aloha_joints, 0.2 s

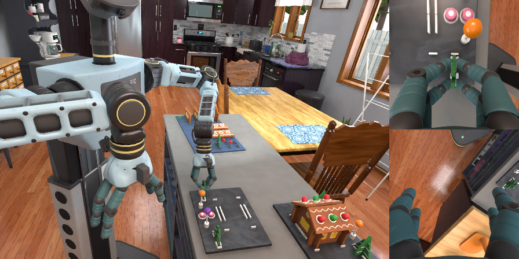R joints -14 101 30 134 -72 93 160, 332 -290 290, 0 0 -100, 36 93 0, 112, tips 19 -66 131, 19 66 131, -19 66 131, -19 -66 131. L joints 82 56 -115 127 -123 49 -67, 371 121 57, 18 -30 -94, -85 -53 0, 0, tips 19 8 131, 19 -9 131, -19 -8 130, -19 8 130. Torso joints 780. Base. Camera 557 -601 653, -29 86 -43, 93 35 8
[1.424, 0.983, -2.014, 2.212, -2.142, 0.848, -1.172, 0.00, 0.019, 0.008, 0.131, 0.019, -0.009, 0.131, -0.019, -0.008, 0.130, -0.019, 0.008, 0.130, -0.252, 1.771, 0.517, 2.346, -1.250, 1.618, 2.794, 1.00, 0.019, -0.066, 0.131, 0.019, 0.066, 0.131, -0.019, 0.066, 0.131, -0.019, -0.066, 0.131, 0.780, 0.000, 0.000, 0.000]

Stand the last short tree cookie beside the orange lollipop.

[1.421, 0.985, -2.016, 2.218, -2.162, 0.846, -1.170, 0.00, 0.019, -0.003, 0.126, 0.019, 0.012, 0.120, -0.019, 0.008, 0.121, -0.019, -0.009, 0.121, -0.252, 1.771, 0.517, 2.346, -1.250, 1.618, 2.794, 1.00, 0.019, -0.066, 0.131, 0.019, 0.066, 0.131, -0.019, 0.066, 0.131, -0.019, -0.066, 0.131, 0.780, 0.000, 0.000, 0.000]
